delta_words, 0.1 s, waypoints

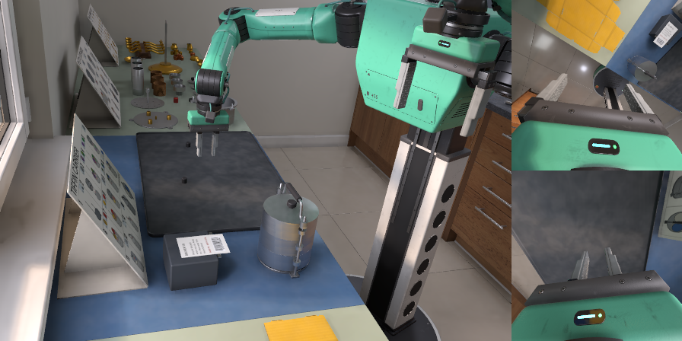R -84 583 1231, 0 100 0, -95 0 -30, 32. L 295 217 669, 0 100 0, -60 -1 80, 110. Base. Camera 1504, 5 46 89, 99 -10 0

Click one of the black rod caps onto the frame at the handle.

R left 70 down 85 away 80 tipright 1 L tipaway 0 B500500500
